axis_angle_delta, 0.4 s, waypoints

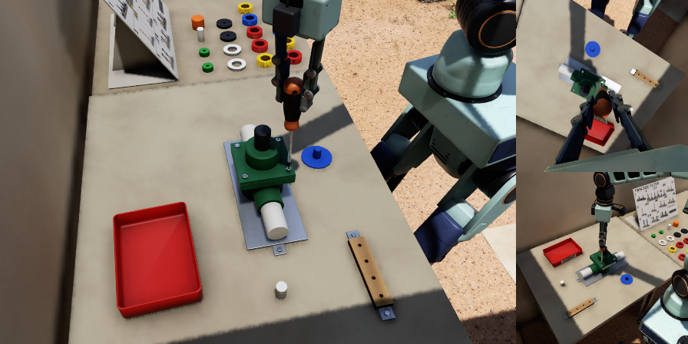R 438 14 278, 0 0 -100, -54 84 0, 32. Base. Camera 726 516 717, -27 -62 -74, -92 40 1

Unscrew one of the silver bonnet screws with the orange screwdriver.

position: 0.0 -0.1 -1.0; rotation: 0.01 -0.01 1.00 28.9; gripper: 2.4
base: 0.0 0.0 0.0
